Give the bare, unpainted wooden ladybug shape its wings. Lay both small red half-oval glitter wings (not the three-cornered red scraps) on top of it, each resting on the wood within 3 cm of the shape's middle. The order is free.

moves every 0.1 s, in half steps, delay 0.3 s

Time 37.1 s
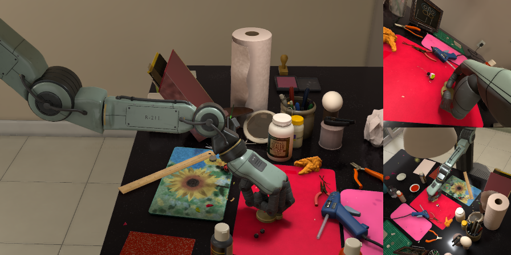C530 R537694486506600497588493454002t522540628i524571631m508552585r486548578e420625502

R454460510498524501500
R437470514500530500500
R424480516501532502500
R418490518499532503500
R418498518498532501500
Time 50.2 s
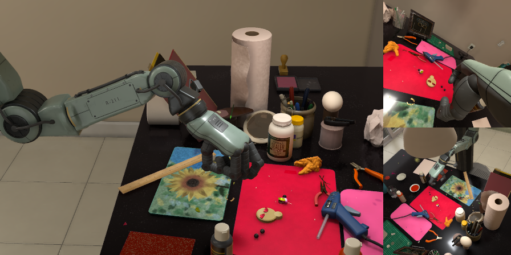C530 R514667484507600497588492454027t522524629i522588630m508552590r486549579e400639503

hold
hold
hold
hold
hold
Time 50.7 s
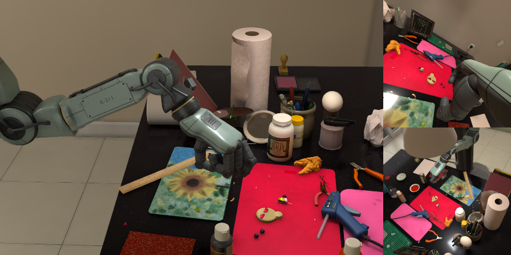C530 R512667484506600497588493454027t522524629i522588630m508552590r486549579e398640503

hold
hold
hold
hold
hold
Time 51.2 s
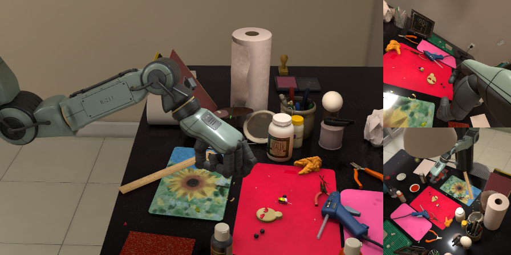C530 R512667484506600497588493454027t522524629i522588630m508552590r486549579e398640503

done
